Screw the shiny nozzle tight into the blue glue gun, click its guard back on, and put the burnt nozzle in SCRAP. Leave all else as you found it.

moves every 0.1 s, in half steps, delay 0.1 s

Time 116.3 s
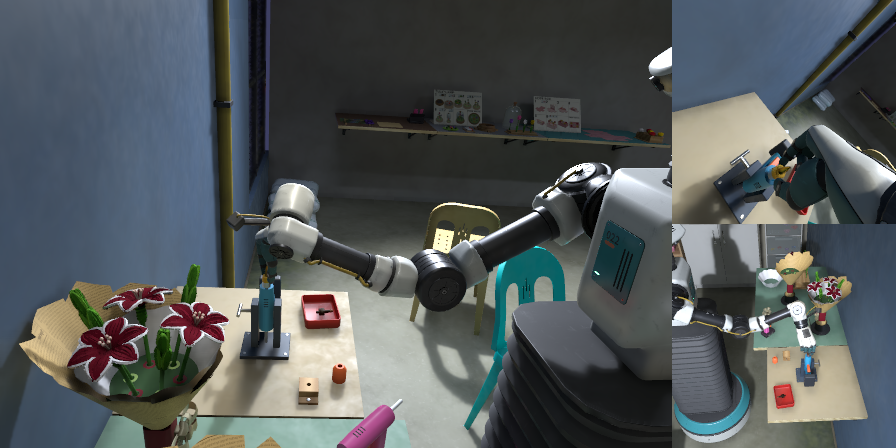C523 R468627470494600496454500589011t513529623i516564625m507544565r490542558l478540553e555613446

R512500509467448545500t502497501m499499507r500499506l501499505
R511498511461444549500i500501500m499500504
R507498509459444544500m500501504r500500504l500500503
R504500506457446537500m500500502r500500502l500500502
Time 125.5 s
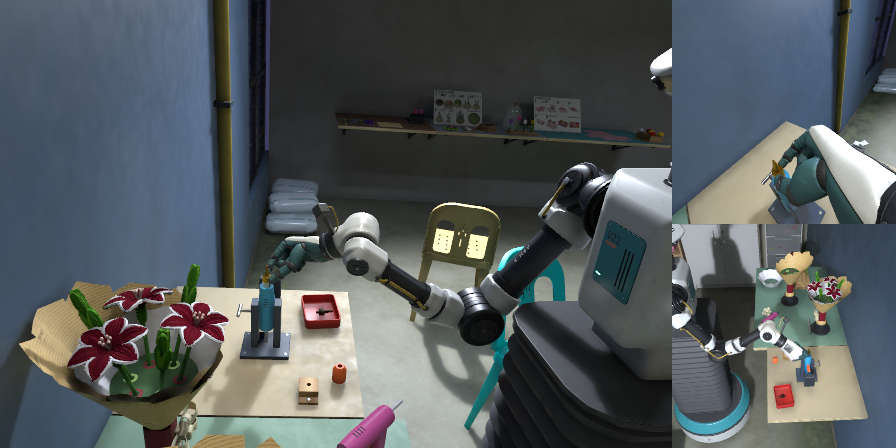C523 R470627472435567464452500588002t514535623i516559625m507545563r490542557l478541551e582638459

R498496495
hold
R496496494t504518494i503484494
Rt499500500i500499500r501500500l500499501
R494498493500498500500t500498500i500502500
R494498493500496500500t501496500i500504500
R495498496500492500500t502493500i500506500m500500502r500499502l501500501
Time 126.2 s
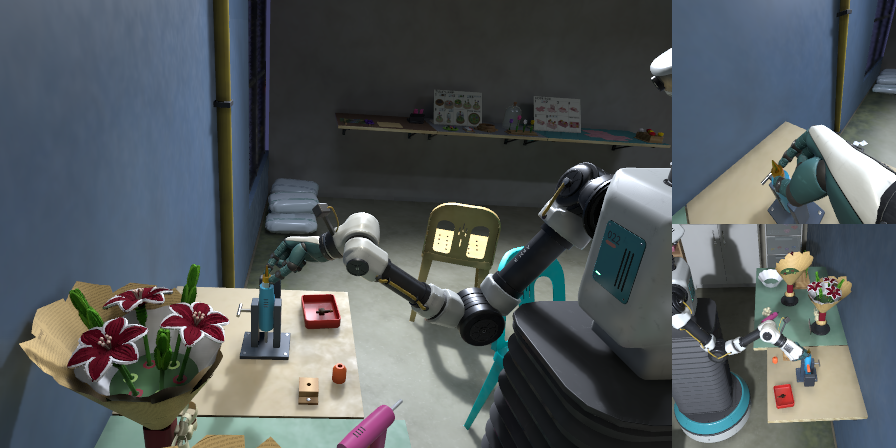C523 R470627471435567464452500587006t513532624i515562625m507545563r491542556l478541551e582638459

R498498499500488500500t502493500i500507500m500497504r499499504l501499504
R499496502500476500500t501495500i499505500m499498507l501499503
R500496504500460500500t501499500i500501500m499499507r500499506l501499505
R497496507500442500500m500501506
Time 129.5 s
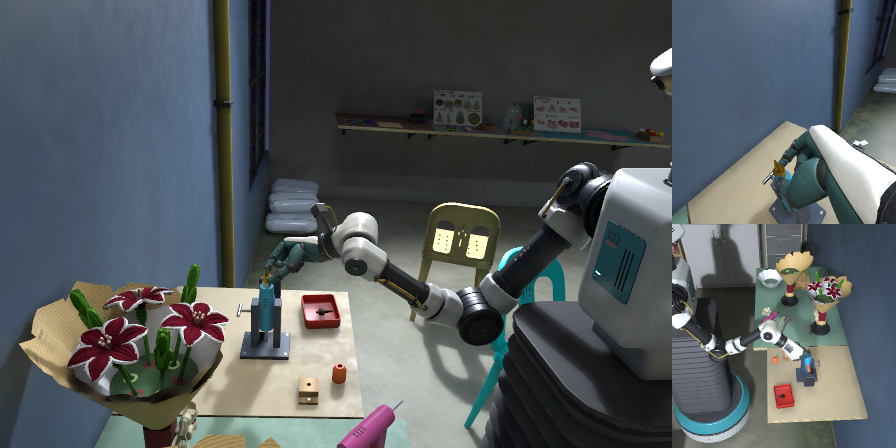C523 R470627471435567464452500587003t513534623i516560625m507543566r491540558l479540553e582638459

R501498498500498500500t500504499i501496499m500500501r500500501l500500501
R501496498500494500500t499499500i499502500
R499494497500492500500t498496500i497503500
R498496499500490500500t499492500i498507499m500500502r500500501
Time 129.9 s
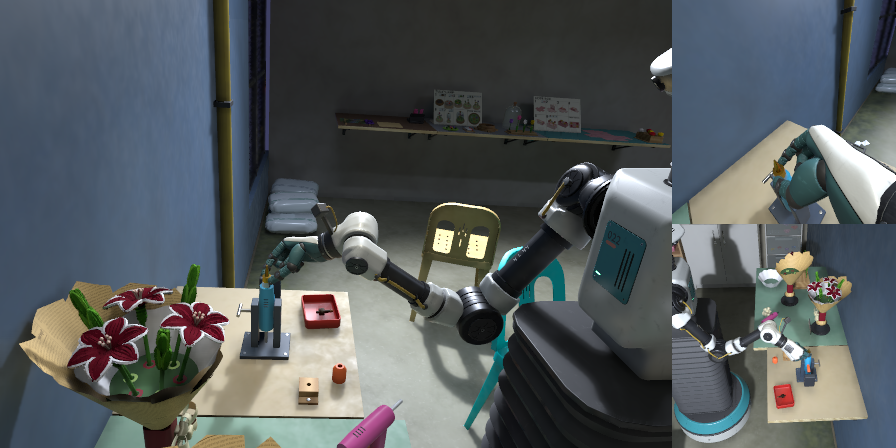C523 R469627471436567462449500586007t513532623i517563626m507543567r491540559l478540554e582638460

R500496500499488502500t501490501i498509500m500500504r500500502l500500502
R506490502501490503500t502493501i499507500m500500506
R515476506500494500500t502497501i500503500r500500502
R523458511r500500502l500500502
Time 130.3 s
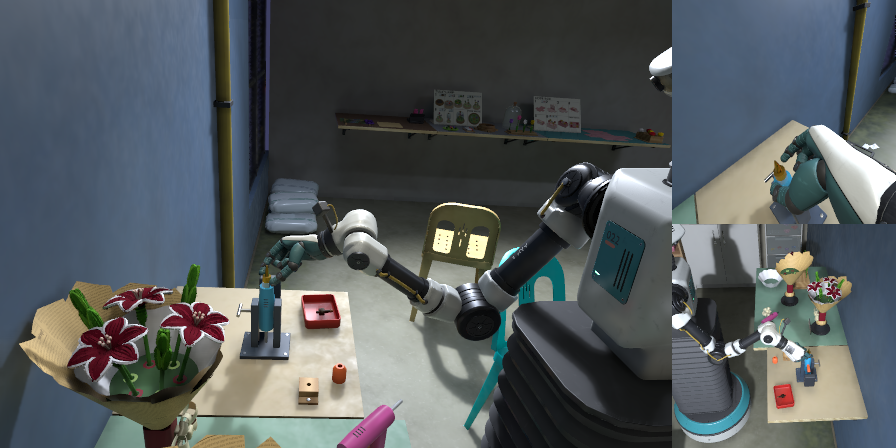C523 R470626472438567458444500583020t514523624i515572626m507543572r491540561l478540556e582638464

R528440516i500499500m499500502
R529434518r499500502
R526442515r499500502l500500502
R520460510r500500502
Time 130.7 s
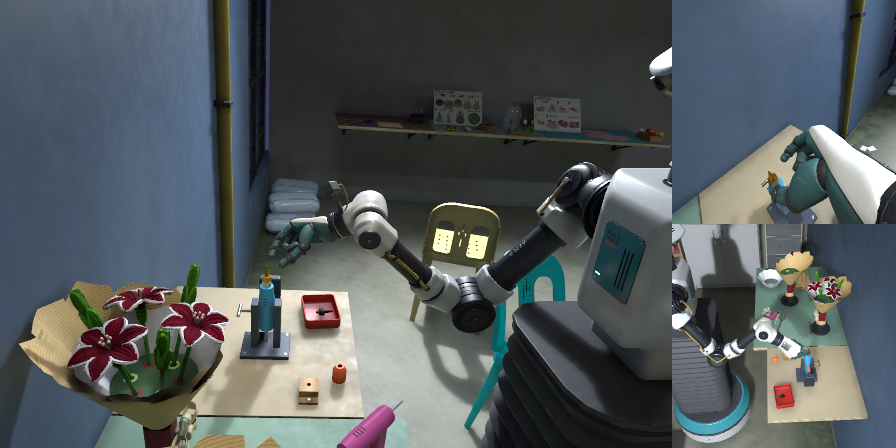C523 R475615475439567458443500582019t515523624i515571626m506543574r490540564l478540558e580636470

R509478504r500500502
Rr500500502l501499501
hold
hold
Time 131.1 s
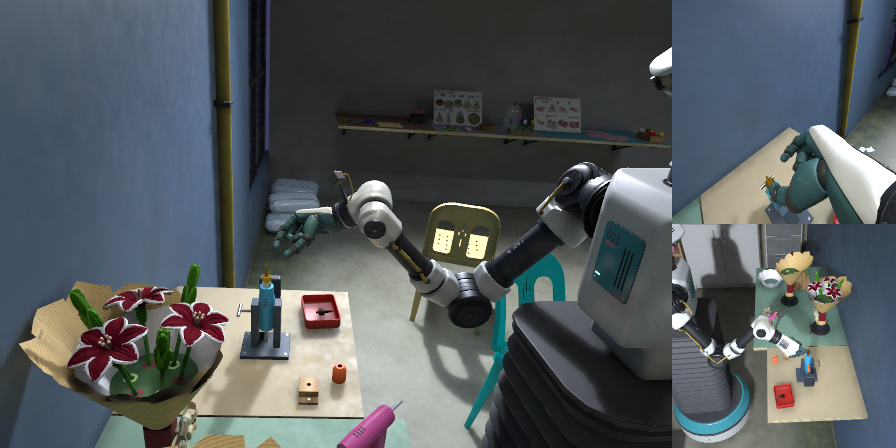C523 R476613476439567458443500582019t515523624i515571626m506543574r490540566l479539559e580635471

hold
Rt500498501i500503501m500500503
Rt500488502i501514502m499502517
Rt500476501i504525501m499521540
Rt501470498i507525499m499545546
Rt501476497i506520497m501555533
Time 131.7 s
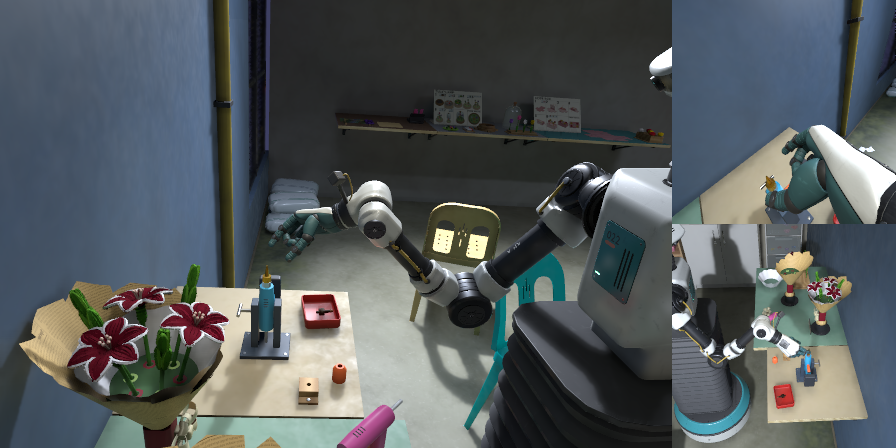C523 R476613476439567458443500582062t515501626i519595627m505561614r490540566l479539559e580635471

Ri504511497m501541510
Rm501523500
Ri501503499
R503496497t500503501i501498501m501502500
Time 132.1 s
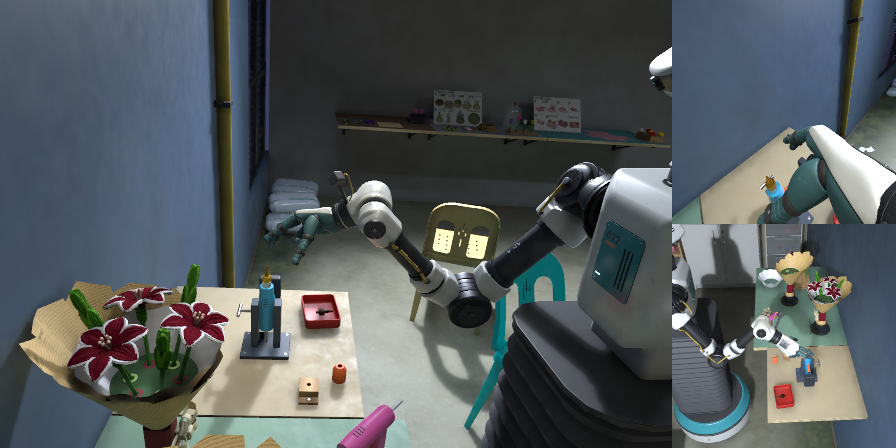C523 R476613476439567458443500582096t515488623i523605624m506605625r490540566l479539559e580635471

R509494499
R515494500502498501500t500505501i500497501m500496500
R523506496502494501500t500509502i500497501m500497501
R531524487503488499500t500503500i500499500m500497500
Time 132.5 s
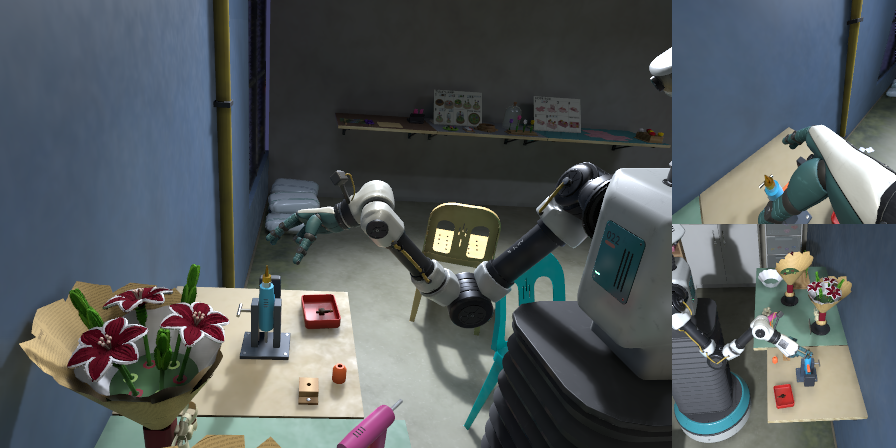C523 R478613476439567457442500581093t516494625i524602626m506602625r490540566l479539559e582636472

R538540481503484499500t499502500i500497500m500496500
R540546475503482499500t499502500i500498500m500496500
R542548476503482499500t500503500i500501499m500495500
R540548475501482498500t500504500i500500498m500495500
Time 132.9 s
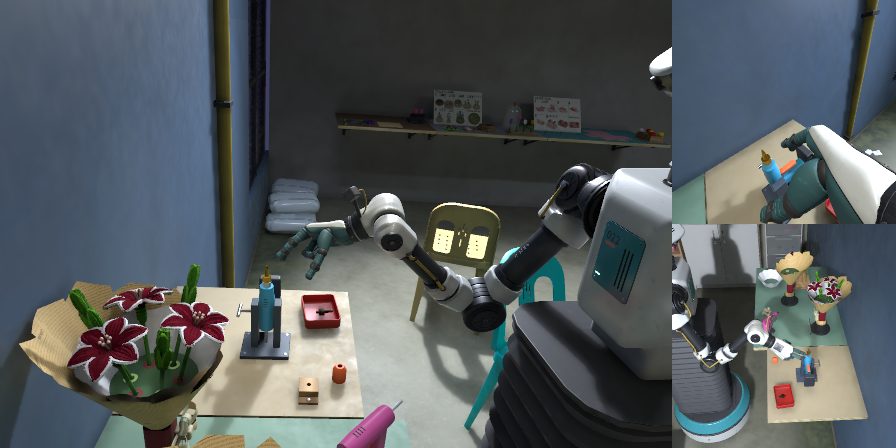C523 R486622472445568452433499575084t515497625i523595627m506597625r490540566l479539559e592641475

R540548475501482496500i500497498m500495500
R540548475503482497500t500503500i500503499m500498500
R542548476503482499500t501515501i500500501m500492500r500500498l500500498
R541550473503482499500t500504500i500496500m500495500r500501500l500499500
